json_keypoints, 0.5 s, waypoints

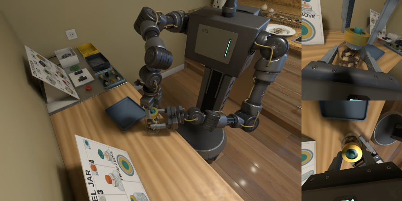R 599 -30 996, 0 0 -100, -97 -23 -1, 57. L 597 -27 937, 68 -73 -11, -73 -68 0, 80. Base. Camera 964 339 1585, -50 -51 -70, -69 72 -4
{"right": {"points": [598.7, -30.6, 1115.7, 636.6, -21.2, 995.9, 561.8, -39.2, 995.5]}, "left": {"points": [515.3, 60.4, 951.1, 559.9, -60.9, 937.5, 633.1, 7.2, 937.2]}, "base": [0.0, 0.0, 0.000]}

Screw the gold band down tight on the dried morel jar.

{"right": {"points": [598.7, -29.5, 1114.2, 619.2, -53.7, 993.8, 577.4, -2.6, 994.6]}, "left": {"points": [516.6, 60.6, 949.4, 565.3, -57.0, 935.1, 631.0, 4.5, 935.1]}}
